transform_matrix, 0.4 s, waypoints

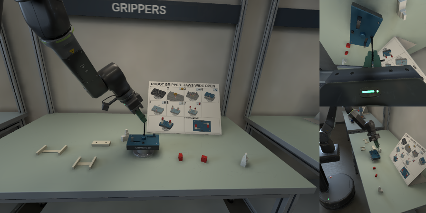R 577 -206 143, 27 -47 -84, 87 50 0, 5. Base. Camera -1 -278 396, 95 0 -32, 1 -100 4
matrix: -0.421 0.867 0.266 0.577 0.730 0.498 -0.469 -0.206 -0.539 -0.004 -0.842 0.143; gripper: 0.005
base: 0.000 0.000 0.000

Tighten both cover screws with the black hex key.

matrix: -0.418 0.868 0.268 0.577 0.731 0.496 -0.468 -0.206 -0.539 0.000 -0.842 0.139; gripper: 0.000
